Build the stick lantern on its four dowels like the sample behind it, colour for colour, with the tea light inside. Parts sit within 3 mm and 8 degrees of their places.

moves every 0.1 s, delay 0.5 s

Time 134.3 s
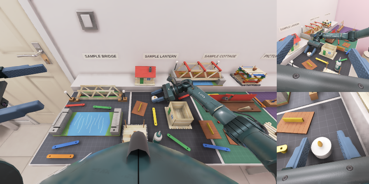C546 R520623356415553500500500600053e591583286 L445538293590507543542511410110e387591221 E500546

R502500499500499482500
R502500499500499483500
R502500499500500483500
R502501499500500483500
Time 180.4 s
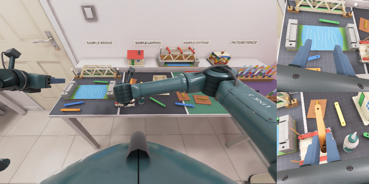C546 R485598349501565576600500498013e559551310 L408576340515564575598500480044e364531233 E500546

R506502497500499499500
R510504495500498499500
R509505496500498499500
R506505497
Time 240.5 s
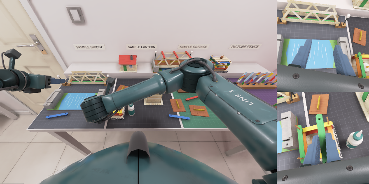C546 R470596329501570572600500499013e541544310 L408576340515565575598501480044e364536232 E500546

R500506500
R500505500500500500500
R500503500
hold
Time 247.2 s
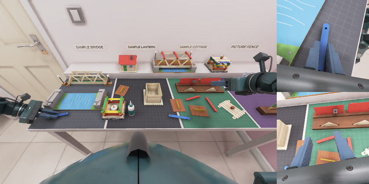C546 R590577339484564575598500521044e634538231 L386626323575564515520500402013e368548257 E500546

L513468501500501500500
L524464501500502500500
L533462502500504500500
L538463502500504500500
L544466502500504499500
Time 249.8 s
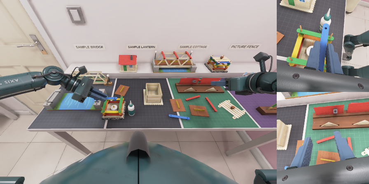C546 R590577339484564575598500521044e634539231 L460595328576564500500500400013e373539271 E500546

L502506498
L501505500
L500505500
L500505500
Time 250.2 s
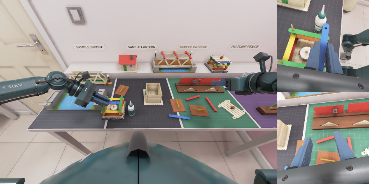C546 R590577339484564575598500521044e634539231 L464600323576564498498500400013e373541271 E500546

hold
L500501500
hold
hold
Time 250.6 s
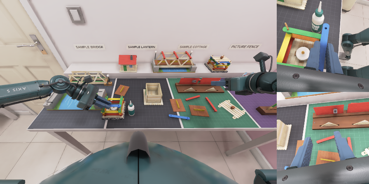C546 R590577339484564575598500521044e634539231 L465603322577564498498500400013e373542272 E500546

L500507500
L500513500
L500514500
L500509501
L500504500
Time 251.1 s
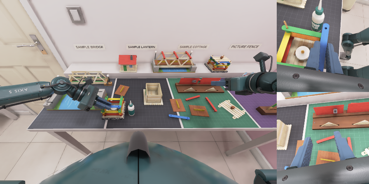C546 R590577339484564575598500521044e634539231 L465604322577564498497500400013e374542272 E500546

L499501500500500500510
L499501500500500500507
hold
hold
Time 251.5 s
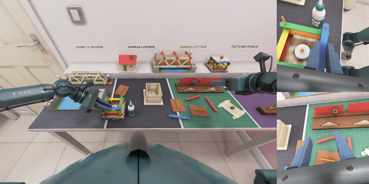C546 R590577339484564575598500521044e634539231 L465609322577564498497500400013e374544273 E500546

hold
hold
L496488500
L495477500500500500524
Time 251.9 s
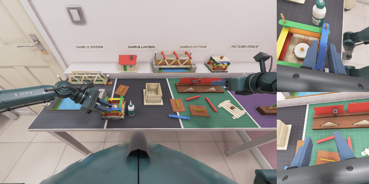C546 R590577339484564575598500521044e634539231 L465609322577564498498500400020e374545273 E500546

L508468500500501500500e499484501
L525465499500502501500e506483513
L541472500500502501500
L551481500500503501500
L555490500500503501500
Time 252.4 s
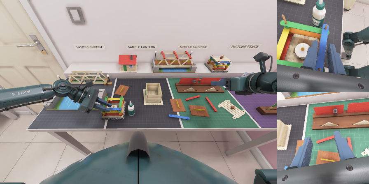C546 R590577339484564575598500521044e634539231 L463605322577564498498500400022e373543271 E500546

L556497500500502501500
L556500500500502501500e538491538
L557500500500502501500e543490537
L557503500500502501500e547493534
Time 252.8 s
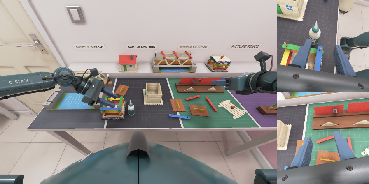C546 R590576339484564575598500521044e634539231 L479593322576565496494500400044e379537280 E500546

L556507500500502500500e549496530
L555511501500503500500
L554514501501503501500
L551520500500502501500
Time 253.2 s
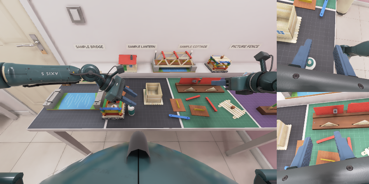C546 R590577339484564575598500521044e634539231 L502592322574567493491500400044e395534297 E500546

L549524500500502501500
L545527501
L540527501501501501500
L529522501501501501500
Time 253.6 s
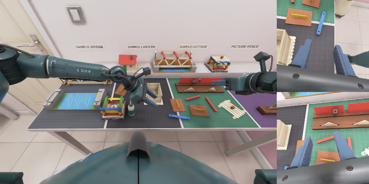C546 R590577339484564575598500521044e634539231 L526596322573568490487500401044e417534308 E500546

L519515501500501501500
L509508501
hold
hold
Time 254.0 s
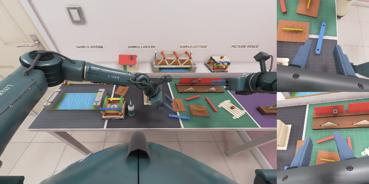C546 R590577339484564575598500521044e633539231 L545607322571569488484500401044e437541312 E500546

hold
hold
L504507499500500500480
L509514498500501500500
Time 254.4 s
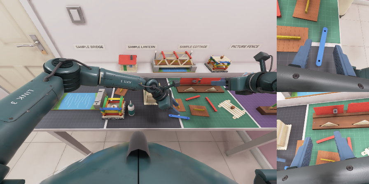C546 R590577339484564575598500521044e634539231 L551611322571570487483500401044e443545312 E500546

L513521496500502500500
L513522495
L510523496
L506521499
L503516499
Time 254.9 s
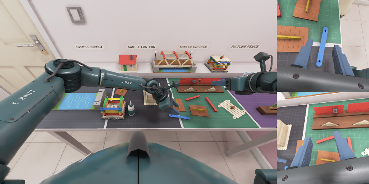C546 R590577339484564575598500521044e634539231 L552614321571570487482500402031e445547311 E500546

L500511500
hold
L500502500
hold
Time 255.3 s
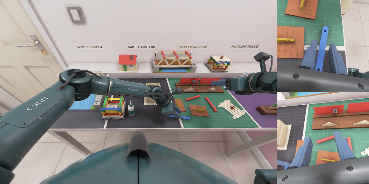C546 R590577339484564575598500521044e633539231 L557623320571569486481500402024e450555309 E500546

L500500500500501500484
L500500500
L500501500500500500500
hold
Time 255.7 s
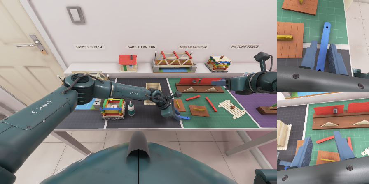C546 R590577339484564575598500521044e634539231 L557626319571569486481500402024e451557309 E500546

hold
L500501500500500500495
hold
hold
hold
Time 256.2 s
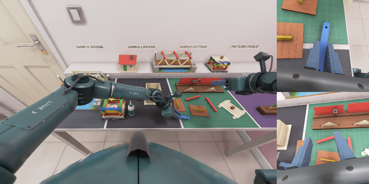C546 R590577339484564575598500521044e634539231 L557626320571569486481500402013e451558309 E500546

hold
L499490500
L496478500
L487467503
L476464505500499500500e474467507
L467461507500498500500
L463461507500498500500
L460461508500498499500
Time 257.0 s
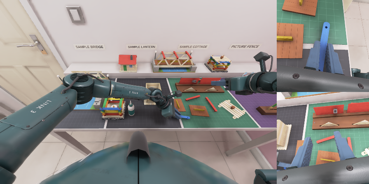C546 R590577339484564575598500521044e633539231 L556622320571569486481500402013e449554310 E500546

L457465508500498499500
L453470509500497500500
L451476510
L449484511499498500500
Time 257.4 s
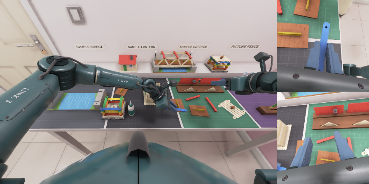C546 R590577339484564575598500521044e633539231 L543606323571570489484500401013e436540312 E500546

L446491512499498500500
L445497511500497500500e458502478
L445501511e460505476
L445505511500498500500e464507475
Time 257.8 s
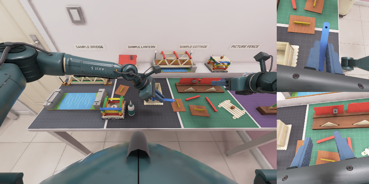C546 R590577339484564575598500521044e634539231 L524593327572569491487501401013e416533308 E500546

L446508512500497500500
L446511512500497501500
L448511512500498501500
L450514511500498500500
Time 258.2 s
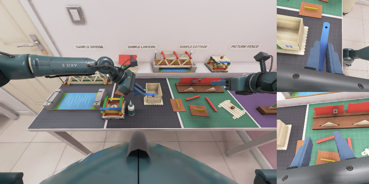C546 R590577339484564575598500521044e634539231 L501591332572569494491501400013e398534298 E500546

L454514510500498500500
L465511507
L478507505500499500500
L489504503
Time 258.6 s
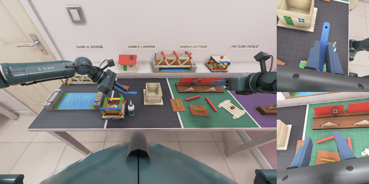C546 R590577339484564575598500521044e634539231 L479595337572569496495500400013e386538288 E500546

hold
hold
hold
hold
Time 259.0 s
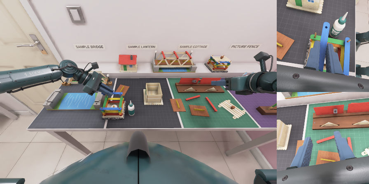C546 R590577339484564575598500521044e634539231 L464599340573569498497500400013e380541282 E500546

hold
L501500500
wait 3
L503502506499500501500
L506504511e509499511
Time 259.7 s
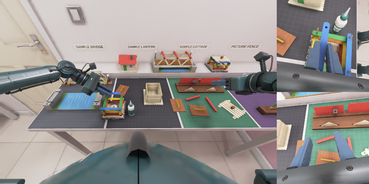C546 R590577339484564575598500521044e634539231 L463600340572569498497500400013e380542282 E500546

L506506510499499501500e509499511
L504506507
L502505504
L501505501
L500505500
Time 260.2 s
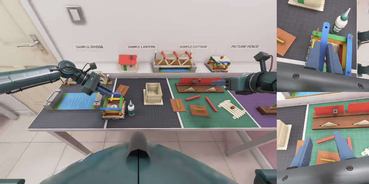C546 R590577339484564575598500521044e634539231 L464600342572569497497500400013e382542285 E500546

L499505500
hold
hold
hold
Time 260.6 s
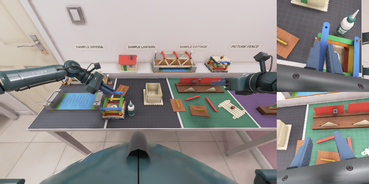C546 R590577339484564575598500521044e634539231 L465603344572570498498499400013e384542286 E500546

L500507500
L500513500
L500514500
L500509501
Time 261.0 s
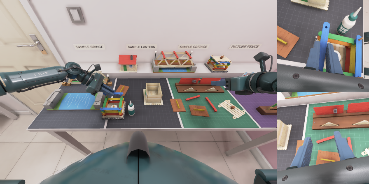C546 R590577339484564575598500521044e634539231 L465604344572570498498499400013e384543286 E500546

L500505500
L500501500500500500510
L500500500500500500507
hold
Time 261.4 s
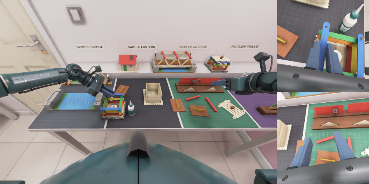C546 R590577339484564575598500521044e634539231 L465608344572570498498499400013e385545287 E500546

hold
hold
hold
R509505498500498500503 L497490500
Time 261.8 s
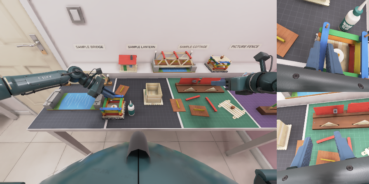C546 R590577339484564575598500521044e634539231 L465609344572570498498499400020e385545287 E500546

R520512496500495500500 L492480500500500500524
R533519493500492500500 L487476500500496500500
R540523491500489500500 L483479499500491499500
R544525490500488499500 L480483499500486499500
R544525490500488499500e498506493 L478487498500483499500
R546526490500487500500e499509499 L476488498500482499500
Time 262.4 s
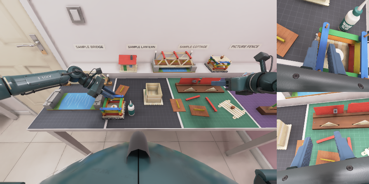C546 R593578339482564574597500523047e633539228 L464607344572570498498499400020e384544286 E500546

R545526491500487500500 L476488499500482499500
R545526490500487500500 L476489499500482499500
R544526490500487500500 L476489498501482499500
R543524491501488499500 L476489498501482499500
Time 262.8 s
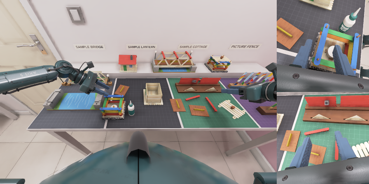C546 R610588335472565571593500537047e633540222 L457598344572569509513499401044e376540277 E500546

R540521492501490499500 L476488498500482499500
R532516494500492499500 L475488498500481499500
R522510496500494499500 L475488498501481499500
R511505498 L475488498501482499500
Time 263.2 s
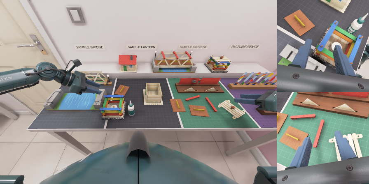C546 R629599331459565564585501553047e633542227 L447594344568568528539499408044e370537264 E500546

L475488498501482499500
L474489497501482499500
L474488497501482499500
L474488497500481499500
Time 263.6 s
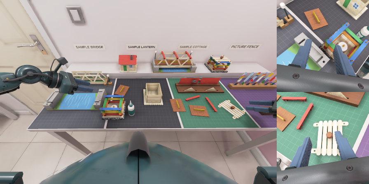C546 R644607328450564558576500565047e633539240 L436589343558567546562500422044e366537252 E500546

L474489497500481499500
L474489497501481499500
L474489497501482500500
L477490497500484500500
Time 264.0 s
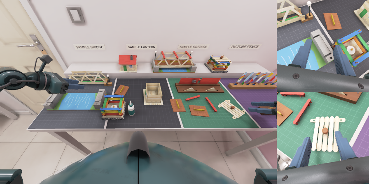C546 R646608328450565557575500566047e633539242 L425584342545566561580500441044e364537242 E500546

L481492498500487500500e501504491
L489495498500492500500e501504495
Le501502498
L500500500
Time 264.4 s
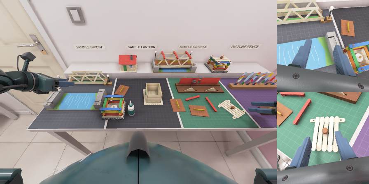C546 R646608328450565557575500566047e633539241 L414579341527565571594500465044e364538234 E500546

hold
hold
hold
R495506507500500500481
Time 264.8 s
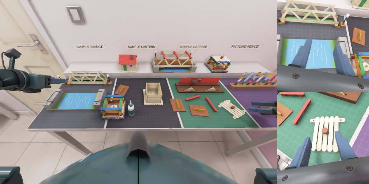C546 R646608328450565558575500566047e633539241 L408575340515565575598500480044e364539232 E500546

R490512514500499500500
R486517519e496504521
R485520520500499500500
R487522517e495512519 Le500500500
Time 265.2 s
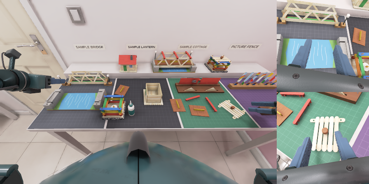C546 R646608328450565558575500566047e633539241 L408576340515565575598501480044e364540232 E500546

R490521513501499500500
R495519506
R498513503
R500507500
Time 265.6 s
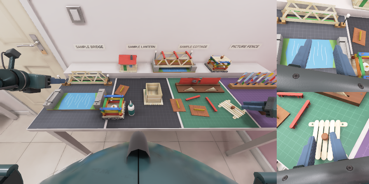C546 R640614335449565557575500567028e632540250 L408575340515565575598500480044e364540232 E500546

hold
R500500500
R500500500500500500481
R500501500
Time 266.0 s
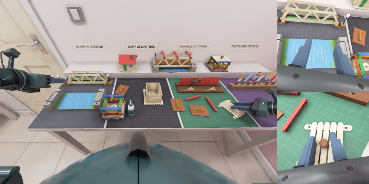C546 R637622338448564557574500567028e630544255 L408575340515565575598500480044e364539232 E500546

hold
hold
hold
hold
R499490500
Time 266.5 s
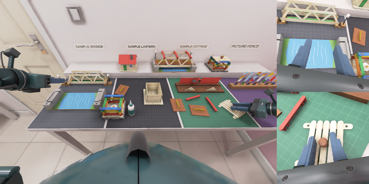C546 R638622338448564557574500567019e630545256 L408575340515565575598500480044e364539232 E500546

R495480500
R482473500500497500500
R468473501500494500500
R458473502500492500500
R453473502500491501500
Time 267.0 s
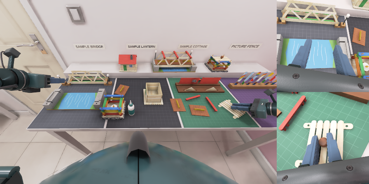C546 R637622338448564557574500567016e630544255 L408575340515565575598500480044e364539232 E500546

R451473501500491501500
R451474501500491500500
R450474501500491500500
R450474502500491501500e500494503
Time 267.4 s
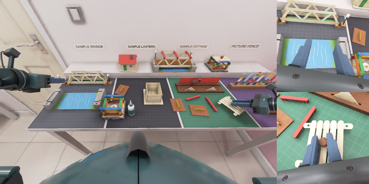C546 R628611338446564554570499571016e633539247 L408575340515565575598500480044e364539232 E500546

R449477502500491501500e499493507
R448481501500491500500
R447484501500491500500
R446486502500490500500
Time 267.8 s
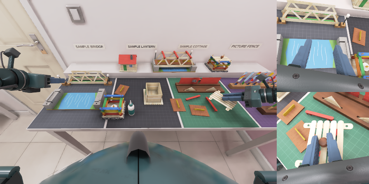C546 R607600339439564547560499580016e633538243 L408575340515565575598500480044e364539232 E500546

R445491502500490501500
R445494502500491501500e492492527
R444497502500491500500e490491532
R444498502500491500500e488489533
